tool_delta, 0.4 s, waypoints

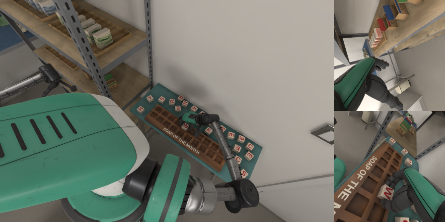R 157 839 407, 0 100 1, -80 -1 60, 35, tips 15 21 125, 24 71 125, 6 71 126, -10 43 56, -22 42 51. L -587 659 522, -69 70 -20, 1 -27 -96, 96, tips 15 12 123, 21 -106 124, 4 -106 125, -13 -107 122, -28 -104 102. Base. Camera 879, 4 85 52, 100 -5 0

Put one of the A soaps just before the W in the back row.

R495501476500498500517t500492500i500509500m500510500r500498505l500498505 L500500500 B500500500
